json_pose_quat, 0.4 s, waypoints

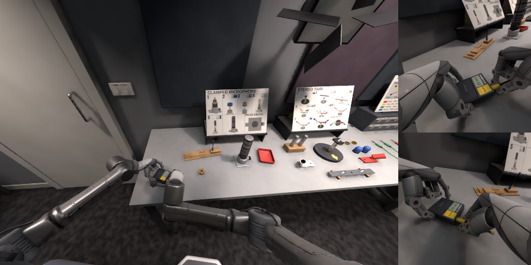R 491 210 16, 8 41 -91, 98 -18 0, 0, tips 18 46 134, 18 59 136, 7 48 69, -11 46 61. L 532 289 21, -11 -41 -91, -96 27 -1, 37, tips 13 -16 131, 16 -92 133, 7 -48 68, -11 -47 60. Base. Camera 137 11 708, 75 8 -66, 11 -99 0
{"right": {"position": [0.491, 0.210, 0.016], "rotation": [0.135, -0.752, -0.625, -0.163], "gripper": 0.000, "thumb": [0.018, 0.046, 0.134], "index": [0.018, 0.059, 0.136], "middle": [0.007, 0.048, 0.069], "ring": [-0.011, 0.046, 0.061]}, "left": {"position": [0.532, 0.289, 0.021], "rotation": [0.170, 0.588, -0.780, 0.136], "gripper": 0.037, "thumb": [0.013, -0.016, 0.131], "index": [0.016, -0.092, 0.133], "middle": [0.007, -0.048, 0.068], "ring": [-0.011, -0.047, 0.060]}, "base": [0.000, 0.000, 0.000]}

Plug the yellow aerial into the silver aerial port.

{"right": {"position": [0.491, 0.207, 0.014], "rotation": [0.132, -0.757, -0.619, -0.161], "thumb": [0.018, 0.053, 0.132], "index": [0.019, 0.051, 0.132], "middle": [0.007, 0.049, 0.068]}, "left": {"position": [0.531, 0.290, 0.017], "rotation": [0.172, 0.588, -0.779, 0.130], "gripper": 0.023, "thumb": [0.018, -0.054, 0.119], "index": [0.020, -0.049, 0.122]}, "base": [0.001, 0.000, 0.000]}
